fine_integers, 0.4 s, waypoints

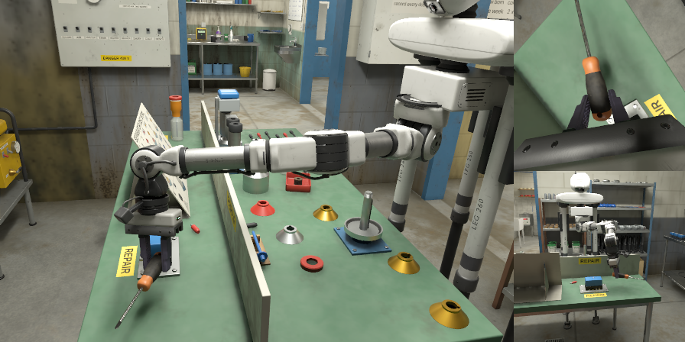R 928 89 87, 2 23 -97, 86 -49 -10, 33. Base. Camera 953 825 608, -29 -88 -38, -95 30 3
92814,8876,8709,-25528,-14653,-1938,3276,0,0,0

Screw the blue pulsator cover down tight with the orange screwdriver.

90675,11092,11471,-28816,-4403,-304,2816,-15,-2,-1
